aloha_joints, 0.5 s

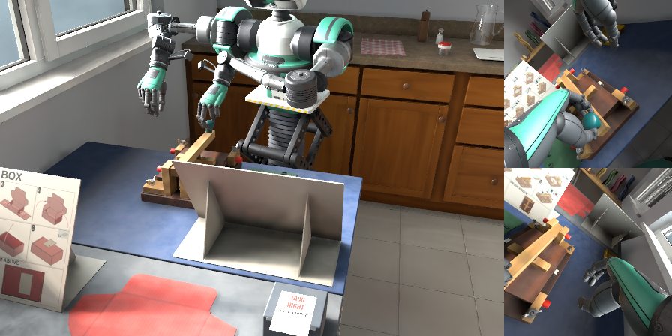R joints 110 82 -100 130 68 -61 42, 459 -248 967, 0 0 -100, 98 21 0, 30, tips 15 24 125, 24 70 126, 6 69 125, -10 40 66, -21 39 60. L joints 85 6 -90 117 42 -104 104, 351 -116 909, -1 -2 -100, -100 1 1, 27, tips 15 -26 124, 24 -67 125, 6 -68 125, -10 -43 56, -22 -42 51. Torso joints 234. Base. Camera 1609 800 1542, -76 -45 -46, -51 86 0
[1.482, 0.101, -1.572, 2.034, 0.737, -1.819, 1.816, 0.28, 0.015, -0.026, 0.124, 0.024, -0.067, 0.125, 0.006, -0.068, 0.125, -0.010, -0.043, 0.056, -0.022, -0.042, 0.051, 1.913, 1.434, -1.749, 2.269, 1.193, -1.064, 0.732, 0.32, 0.015, 0.024, 0.125, 0.024, 0.070, 0.126, 0.006, 0.069, 0.125, -0.010, 0.040, 0.066, -0.021, 0.039, 0.060, 0.234, 0.000, 0.000, 0.000]

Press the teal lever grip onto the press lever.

[1.480, 0.102, -1.575, 2.032, 0.735, -1.818, 1.816, 0.31, 0.015, -0.024, 0.124, 0.024, -0.069, 0.125, 0.006, -0.069, 0.125, -0.010, -0.044, 0.056, -0.021, -0.041, 0.052, 1.914, 1.434, -1.749, 2.269, 1.193, -1.064, 0.732, 0.32, 0.016, 0.024, 0.125, 0.024, 0.070, 0.126, 0.006, 0.068, 0.125, -0.010, 0.040, 0.065, -0.021, 0.039, 0.060, 0.234, 0.000, 0.000, 0.000]
